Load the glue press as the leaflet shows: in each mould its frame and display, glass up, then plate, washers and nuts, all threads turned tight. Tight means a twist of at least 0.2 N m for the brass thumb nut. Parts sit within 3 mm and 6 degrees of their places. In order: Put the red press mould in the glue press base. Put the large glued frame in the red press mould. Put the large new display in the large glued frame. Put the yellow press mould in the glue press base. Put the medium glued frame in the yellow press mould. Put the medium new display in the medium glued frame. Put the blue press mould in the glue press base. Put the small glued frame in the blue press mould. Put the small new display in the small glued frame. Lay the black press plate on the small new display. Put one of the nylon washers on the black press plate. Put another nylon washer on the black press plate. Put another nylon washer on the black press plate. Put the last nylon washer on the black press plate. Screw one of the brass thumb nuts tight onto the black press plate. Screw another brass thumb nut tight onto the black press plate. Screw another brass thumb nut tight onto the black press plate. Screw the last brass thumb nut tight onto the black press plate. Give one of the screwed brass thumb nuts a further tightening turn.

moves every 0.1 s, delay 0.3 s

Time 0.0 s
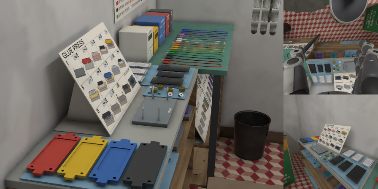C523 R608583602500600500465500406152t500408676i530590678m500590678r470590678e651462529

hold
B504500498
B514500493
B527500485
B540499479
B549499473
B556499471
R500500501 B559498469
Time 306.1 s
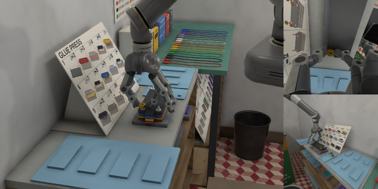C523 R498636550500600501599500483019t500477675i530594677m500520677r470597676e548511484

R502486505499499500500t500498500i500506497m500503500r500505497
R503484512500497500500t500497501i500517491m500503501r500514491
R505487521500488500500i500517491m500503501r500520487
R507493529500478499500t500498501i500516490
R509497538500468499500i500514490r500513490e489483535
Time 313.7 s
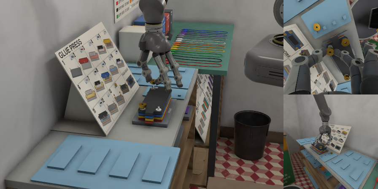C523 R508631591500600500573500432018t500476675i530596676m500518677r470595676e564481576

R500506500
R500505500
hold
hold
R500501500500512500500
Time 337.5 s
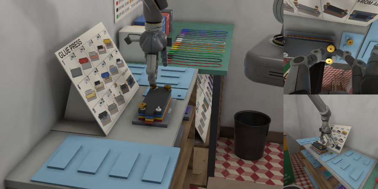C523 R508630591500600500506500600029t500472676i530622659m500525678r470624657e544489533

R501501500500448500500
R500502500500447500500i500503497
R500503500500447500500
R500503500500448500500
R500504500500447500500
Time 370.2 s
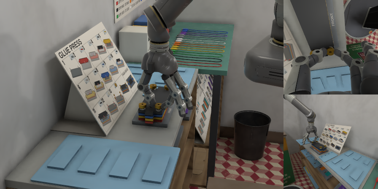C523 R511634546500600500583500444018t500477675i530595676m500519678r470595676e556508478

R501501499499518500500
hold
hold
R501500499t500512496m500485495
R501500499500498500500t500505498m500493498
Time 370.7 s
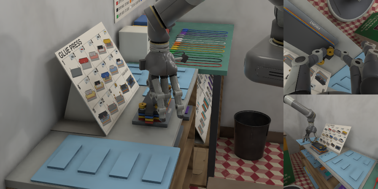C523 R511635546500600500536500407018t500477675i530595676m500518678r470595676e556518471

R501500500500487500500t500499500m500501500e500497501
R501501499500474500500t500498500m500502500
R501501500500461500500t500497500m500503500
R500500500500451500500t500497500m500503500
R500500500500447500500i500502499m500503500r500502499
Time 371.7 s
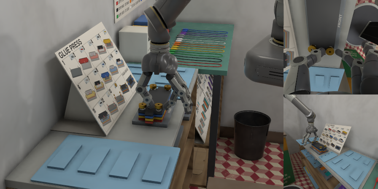C523 R512635546500600500600500492028t500472676i530597676m500523678r470596675e555505481

R500499500500447500500i500511491r500511492
R500499500500447500500i500507495r500508494
R500500500500447500500e500485526
R500500500499447500500r500501499
R500499500499447500500
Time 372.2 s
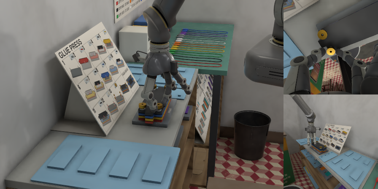C523 R512635546500600500557500582029t500473676i530621659m500525678r470623659e555492496

R500499500500447500500
R501500500500447500500r500502498
R500500500500448500500e501492522
R500500501500448500500
R500499500500447500500
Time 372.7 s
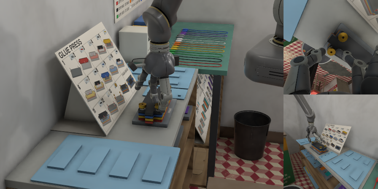C523 R512635546500600500457500590029t500473676i530624657m500525678r470623659e556484512

R501500500500447499500
R501500500500447499500
R500500500499447500500
R500499501499448500500e501497519
R500500501500448500500
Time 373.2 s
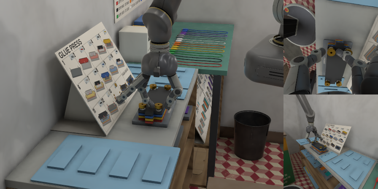C523 R512635546500600501400500508029t500473676i530624657m500525678r470623659e556480525

R500500500500447500500
R500500500500447500500
R500500501500447500500
R500500500500447500500
R500500500500448500500
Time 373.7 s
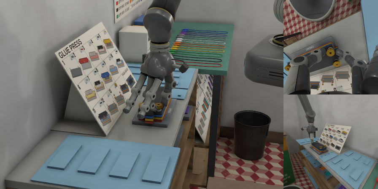C523 R512635546500600500443500418029t500473676i530624657m500525678r470623659e557478536

R500500500500448500500e500500515
R500500500500447499500
R500500500500447499500
R500500501500449500500
R500500500499458500500
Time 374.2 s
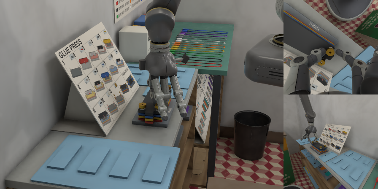C523 R512635546500600500542500409029t500473676i530624657m500525678r470623659e557478546

R501500500499469500500
R500500500500484500500
R500500500500496500500
hold
hold
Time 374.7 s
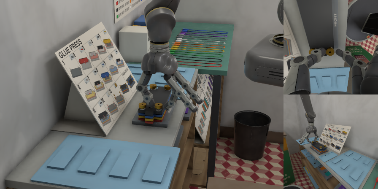C523 R512635546500600500594500467029t500473676i530624657m500525678r470623659e558479556

R500500501500501500500t500503500m500497500r500502498
R499500501500502500500t500505500m500495500
R499500501500503500500m500495500
R500500501500505500500t500505500m500495500
R500500500500514500500t500503499m500495498
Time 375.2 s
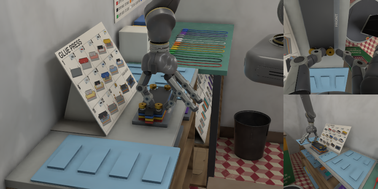C523 R512635546500600500595500468026t500474676i530624657m500524678r470622659e558479556

R500500500500526500500t500510496i500497503m500483493r500499500e500498487
R500500500500539500500t500518492i500493506m500472487r500496503
R500500500500549500500t500520492i500493506m500469486r500493506
R500499500501553500500t500520492i500492506r500494504
R500499500501553500500i500492506m500470486r500495503
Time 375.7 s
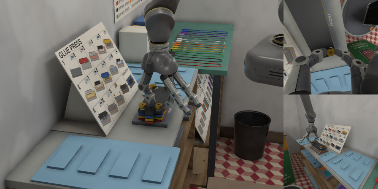C523 R511635546500600500580499440019t500478675i530623659m500520678r470619662e557479553

R500499500500552500500i500492506r500496503
R500499500500552501500i500492505r500492505
R500499500501553500500i500493505r500493504e499500478
R500499500500553500500i500495503r500497502
R500500500500552500500i500496502r500497502
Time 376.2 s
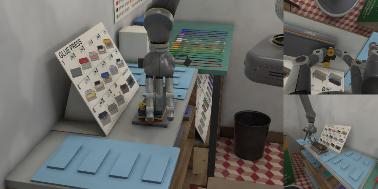C523 R511635546500600500489500401018t500479675i530611668m500519677r470610669e557478544

R500499500500553500500i500499500r500497502e499502478
R500499500500553500500i500498501r500499500
R500500500501553500500i500496502
R500499501500552500500r500499500
R500499500500552500500i500496502r500496502
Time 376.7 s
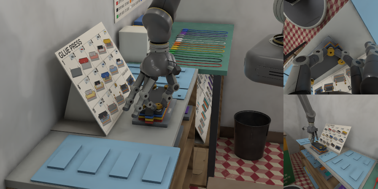C523 R511635546500600500409500459018t500478675i530604672m500519677r470602674e556479533

R501500500500553500500e500506475
R501499500500553500500i500497501r500496502
R501499500500553499500
R501500500500552499500i500497501r500498501
R501500500501552500500
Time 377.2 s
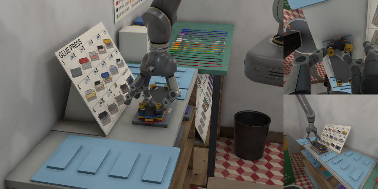C523 R511635546500600500419500558018t500478675i530599675m500519677r470599675e555481521

R501499500501553500500
R501499500500553500500e500514471
R501500500500553500500
R501499500500553500500
R501499500500552500500
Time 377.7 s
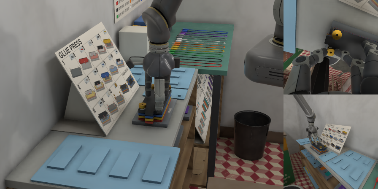C523 R511635546500600500509500600018t500479675i530596676m500519677r470597676e555486507

R501500500500552500500
R501500500500553500500
R501499500500553500500e501524471
R501499499500552500500
R501500499501553500500
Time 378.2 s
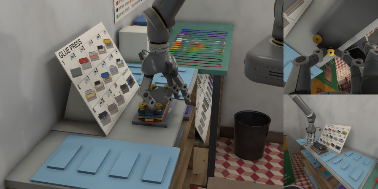C523 R511635546500600500590500543018t500478675i530596676m500519677r470597676e555496492

R501500500500553500500
R500499500500553500500
R500499499500551500500
R500500499500542500500
R500500500500531500500
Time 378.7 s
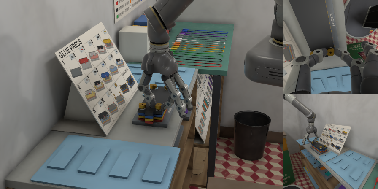C523 R511635546500600500583500444018t500478675i530596676m500519677r470597676e555510477

R500499500500517500500
hold
hold
Rt500518493i500499500m500473488r500499500
R500498500500497500500t500508497m500487495
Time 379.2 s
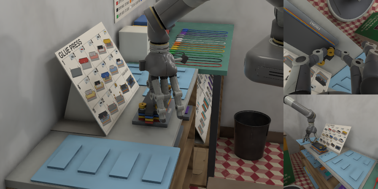C523 R511635546500600500536500407017t500478675i530596676m500519677r470597676e555520471

R500499500500487500500t500499500i500501500m500500501r500501500
R500500500500474500500t500498500i500501500m500502500r500501500
R500500500500461500500t500497500m500503500
R500500500500451500500t500497500m500503499
R501500500500447500500
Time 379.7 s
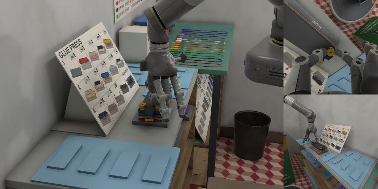C523 R511635546500600500550500413020t500477676i530596676m500521678r470597676e555518471

R501499500500447500500
R500499500500447500500i500511494m500501500r500510494
R500500500500447500500i500517490r500515491
R500500500500447500500t500499500i500519488m500501501r500516490e500479523
R500499500500447500500i500516489r500516489
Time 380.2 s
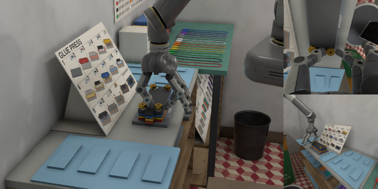C523 R511635546500600500600500492027t500474676i530596676m500524677r470598676e555505481

R500499500500447500500i500512491r500513490
R500500501500447500500i500508494
R500500501499447500500i500505496r500504496
R500499500499447500500r500504496e500485526
R500499500500447500500
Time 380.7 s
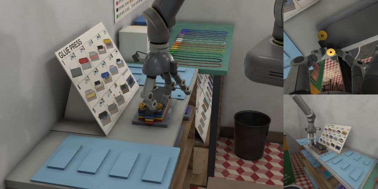C523 R511635546500600500557499582029t500473676i530621660m500525678r470621660e555493496

R501500499500447500500r500503497
R501500500500448500500
R500500501500448500500
R500499500500447500500r500503497
R500499500500447500500
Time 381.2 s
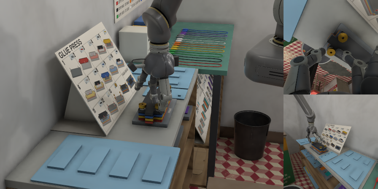C523 R511635546500600500457500590029t500473676i530625657m500525678r470620661e555484511

R501500501500447499500r500503497e500496520
R501500501500447499500r500503497
R500500500499448500500r500506494
R500500500499448500500r500507494
R500500501500447500500
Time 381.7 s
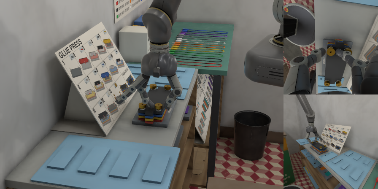C523 R511635546500600501400500508029t500473676i530625657m500525678r470618663e556480524

R500500500500447500500r500504497e501498516
R500500500500447500500r500503497
R500500500500447500500
R500500501500448499500
R500500500500448499500
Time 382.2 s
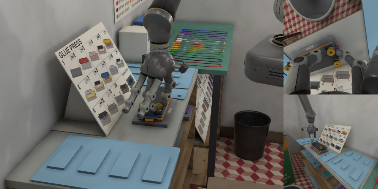C523 R511635546500600500443500418029t500473676i530625657m500525678r470623658e556478536

R500500500500447500500
R500500500500447500500
R500500500500447500500e501501515
R500500500499449500500
R500500500499458500500
